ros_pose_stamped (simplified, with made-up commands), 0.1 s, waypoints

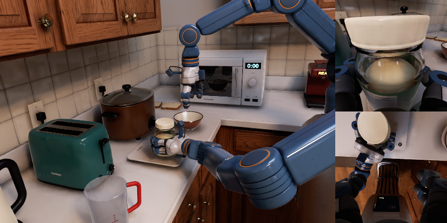R 542 -9 254, 1 -2 -100, 0 -100 2, 85, tips 0 -54 116, 15 53 118, -15 54 117. L 637 33 93, 89 -44 -9, -44 -90 0, 73, tips 0 47 115, 17 -48 117, -14 -49 117. Camera 274 858 531, 36 -87 -34, -93 -37 -6
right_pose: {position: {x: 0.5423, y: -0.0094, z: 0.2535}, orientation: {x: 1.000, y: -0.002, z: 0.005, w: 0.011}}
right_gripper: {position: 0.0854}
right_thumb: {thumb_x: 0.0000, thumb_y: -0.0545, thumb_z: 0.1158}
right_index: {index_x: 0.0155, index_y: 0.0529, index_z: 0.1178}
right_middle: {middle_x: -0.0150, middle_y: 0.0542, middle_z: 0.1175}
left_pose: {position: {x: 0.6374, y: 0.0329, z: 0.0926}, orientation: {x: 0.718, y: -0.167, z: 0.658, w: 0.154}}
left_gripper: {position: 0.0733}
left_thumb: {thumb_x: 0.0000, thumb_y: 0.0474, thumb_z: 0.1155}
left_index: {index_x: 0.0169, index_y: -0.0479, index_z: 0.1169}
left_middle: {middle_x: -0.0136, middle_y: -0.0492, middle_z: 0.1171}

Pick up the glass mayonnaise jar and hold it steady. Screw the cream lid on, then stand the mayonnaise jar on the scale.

right_pose: {position: {x: 0.5291, y: -0.0510, z: 0.2597}, orientation: {x: 1.000, y: -0.006, z: 0.003, w: 0.011}}
right_gripper: {position: 0.0930}
right_thumb: {thumb_x: 0.0000, thumb_y: -0.0582, thumb_z: 0.1157}
right_index: {index_x: 0.0157, index_y: 0.0569, index_z: 0.1178}
right_middle: {middle_x: -0.0149, middle_y: 0.0569, middle_z: 0.1174}
left_pose: {position: {x: 0.6818, y: 0.0073, z: 0.0902}, orientation: {x: 0.719, y: -0.166, z: 0.658, w: 0.152}}
left_gripper: {position: 0.0594}
left_thumb: {thumb_x: 0.0000, thumb_y: 0.0213, thumb_z: 0.1094}
left_index: {index_x: 0.0174, index_y: -0.0249, index_z: 0.1125}
left_middle: {middle_x: -0.0130, middle_y: -0.0250, middle_z: 0.1126}
